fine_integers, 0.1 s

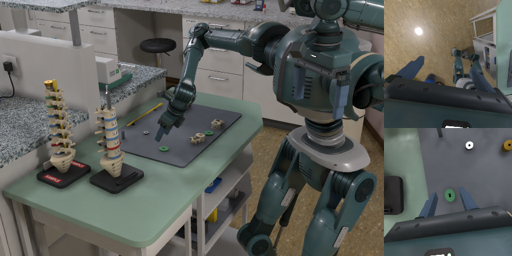R 375 -404 873, 28 -38 -88, -82 -58 0, 53. L 323 334 1261, 0 0 -100, 0 -100 0, 110. Base. Camera 954 999 1639, -40 -80 -44, -89 46 -2
37487,-40354,87323,25310,-13084,6376,5290,32254,33432,126136,31410,1,1,11000,0,0,0

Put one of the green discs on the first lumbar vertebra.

37299,-40490,87212,25325,-13054,6366,5290,32260,33437,126129,31415,1,-1,11000,-1,-7,-3
